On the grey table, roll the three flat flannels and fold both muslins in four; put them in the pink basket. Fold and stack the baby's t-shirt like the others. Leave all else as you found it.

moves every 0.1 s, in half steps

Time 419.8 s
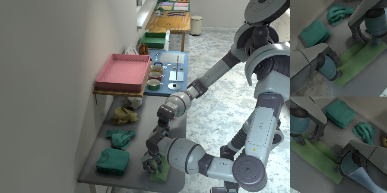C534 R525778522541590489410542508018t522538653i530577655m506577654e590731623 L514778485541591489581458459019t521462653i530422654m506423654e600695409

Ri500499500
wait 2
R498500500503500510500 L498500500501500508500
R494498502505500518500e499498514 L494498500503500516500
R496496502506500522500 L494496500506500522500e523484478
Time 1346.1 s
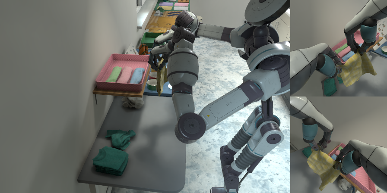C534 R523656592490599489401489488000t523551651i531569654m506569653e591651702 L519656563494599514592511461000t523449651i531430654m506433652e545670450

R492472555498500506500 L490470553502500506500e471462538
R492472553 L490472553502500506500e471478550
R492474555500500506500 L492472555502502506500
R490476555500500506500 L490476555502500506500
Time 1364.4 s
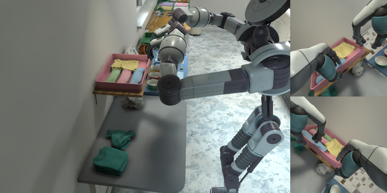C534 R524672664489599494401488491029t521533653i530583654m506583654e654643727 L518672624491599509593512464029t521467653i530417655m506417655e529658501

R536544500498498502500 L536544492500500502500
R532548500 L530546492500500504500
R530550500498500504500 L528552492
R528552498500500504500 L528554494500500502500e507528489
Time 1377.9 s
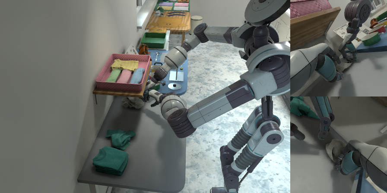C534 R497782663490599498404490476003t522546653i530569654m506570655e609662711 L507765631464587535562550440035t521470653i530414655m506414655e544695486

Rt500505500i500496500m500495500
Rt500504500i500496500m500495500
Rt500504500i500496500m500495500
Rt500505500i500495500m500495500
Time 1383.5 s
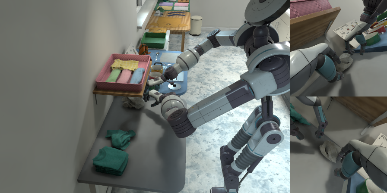C534 R505775670467594496406467488035t521530653i530586654m506585654e637675718 L507765631464587535563550440035t521470653i530414655m506414655e544695486

R483496517499506512500
R483498517499506514500
R483500515499506514500
R483502515499506512500
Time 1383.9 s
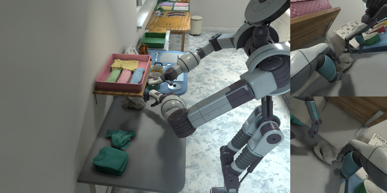C534 R501774673459591496409459492035t521530653i530586654m506585654e641682716 L507765631464587535563550440035t521470653i530414655m506414655e544695486

R483502515499506512500
R483502515501506512500
R485504513501506514500
R483502513499506514500e517546479
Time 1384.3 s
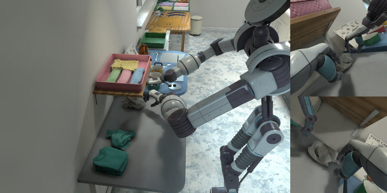C534 R497775677451587498413451496035t521530653i530586654m506585654e644690713 L507765631464587535563550440035t521470653i530414655m506414655e544695486

R485504515499506512500
R481500513499506512500
R485504515501506512500
R491504509501504508500
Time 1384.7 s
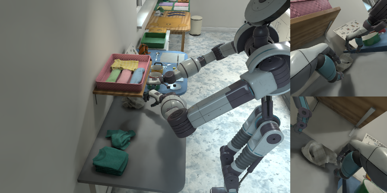C534 R494775680445583500417445499035t521530653i530586654m506585654e647699708 L507766631464587535563550440035t521470653i530414655m506414655e544695486

hold
hold
hold
R496500496t500499500i500501500m500502500
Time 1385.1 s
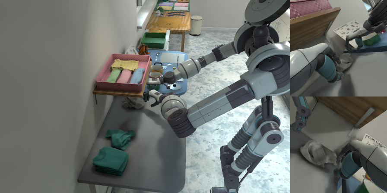C534 R493775680444583500417444500035t521530653i530586654m506586654e648701707 L507765631464587535563550440035t521470653i530414655m506414655e544695486

R490498495500500498500t500495500i500505500m500505500
R485498493t500492500i500508500m500508500
R483498493t500489500i500510500m500510500
R485500489500500498500t500489500i500510500m500511500
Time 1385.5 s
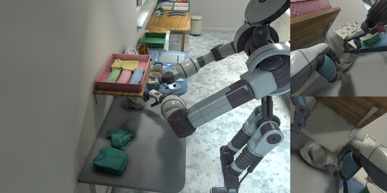C534 R491775678445583500417445500055t521521653i530596654m505596654e645700707 L507766631464587535563550440035t521470653i530414655m506414655e544695486

R485498491500500496500t501489500i500511500m500511500
R487498491t501491500i500508500m500508500
R487498491i500505500
R487500491500500498500
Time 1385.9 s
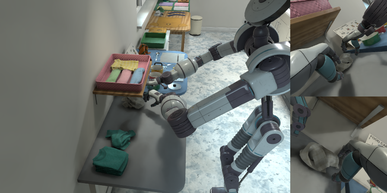C534 R488775676446584500416446500074t522510653i530605654m505605654e641699707 L507766631464587535563550440035t521470653i530414655m506414655e544695486

R483498493
R485498491500500496500
R485498491t500499500i500501500m500501500
R487498491t500496500i500505500m500505500
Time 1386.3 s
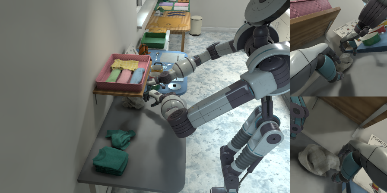C534 R485774675448585500415448500076t522510653i530606654m505606654e637697707 L507765631464587535562550440035t521470653i530414655m506414655e544695486

R491502489500500498500t500495500
R493500486
R491498487500500498500
R493502486
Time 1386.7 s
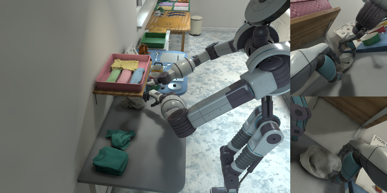C534 R483774672449586500414449500084t522505653i530610654m505610654e634697707 L507765631464587535562550440035t521470653i530414655m506414655e544695486

R491500489502500498500
R491500489
R491498489500500498500
R493502486
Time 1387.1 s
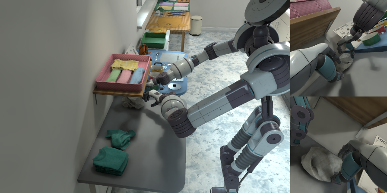C534 R482775670450587500413450500084t522505653i530610654m505610654e631696706 L507765631464587535563550440035t521470653i530414655m506414655e544695486

R491500489500500498500
R491500489
R493500488500500498500
R497504490
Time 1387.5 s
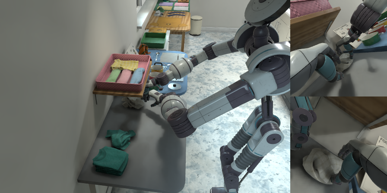C534 R480775667451587500413451500085t522505653i530610654m505610654e629696705 L507765631464587535563550440035t521470653i530414655m506414655e544695486

R498504496
R500508500500500502500
R500508500
R502510500500500502500
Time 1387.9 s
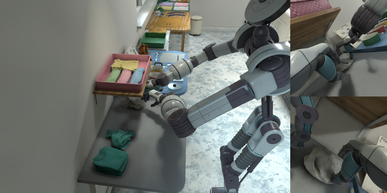C534 R480776667451587500413451500085t522505653i530610654m505610654e629698704 L507766631464587535563550440035t521470653i530414655m506414655e544695486

R500506502
R500506502
hold
Rt499499500
hold
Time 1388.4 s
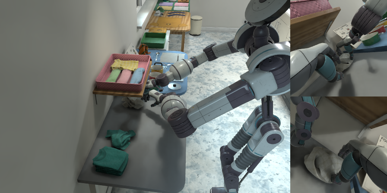C534 R480777667451587500413451500083t522506653i530610654m505610654e629698704 L508765631464587535562550440035t521470653i530414655m506414655e544695486

R500504502
R506504502e506500502 L502498496
R512502501500498502500e512500503 L504496494
R516502503t499496499e516500505 L503496492498500500500
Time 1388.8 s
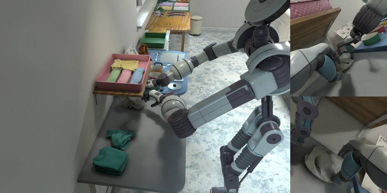C534 R482777667450587500413450499082t521507653i530610654m505610654e630697705 L508765630464587535563550440035t521470653i530414655m506414655e544695485

R518502501500496502500 L505496492
R518502501 L505496492498500498500
R518502501500496500500t500496500 L505498492
R518502501 L505496492
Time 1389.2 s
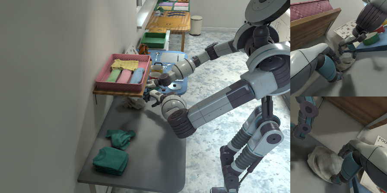C534 R485777667450587499413450497084t521506653i530610654m505610654e633697706 L509764628465587534563549439035t521470653i530414655m506414655e544694484

R518502501500498500500t500496500 L505498490e495490490
R518504501500498500500 L505496490500500498500e495490492
R518504501500496500500 L503496490
R518504501 L503496492498500498500
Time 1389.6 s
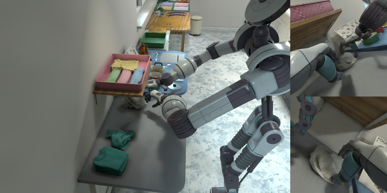C534 R489777668450587498413450495084t521505653i530610654m505610654e636696707 L510764626465588534563548439035t521470653i530414655m506414655e544693482

R518504501498496500500t501497500 L505498492
R518504501 L506496494
R518504501t501496500 L505498492
R518504499500498502500 L503496492498500498500
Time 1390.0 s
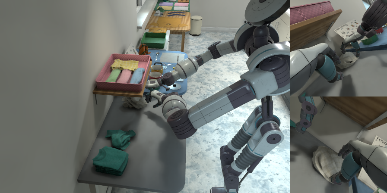C534 R492777668450587497413450495084t521506653i530610654m505610654e639696708 L511763625466588533563547439035t521470653i530414655m506414655e544692480

R518502499500496502500 L503498492
R520504499500496500500 L504496494
R520504499500496500500 L506498494498500498500
R520504499 L506496494
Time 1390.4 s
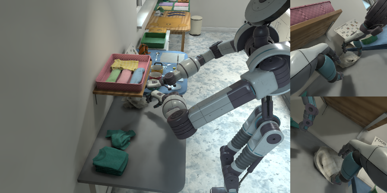C534 R496776667450587496414450492084t522506653i530610654m505610654e643695709 L512762623467589532564546438035t521470653i530414655m506414655e543691479

R520504499500496500500 L504496494
R520504499 L504498494500500498500
R518504499500496500500 L504496496498500498500
R518504497t500495500 L506496496
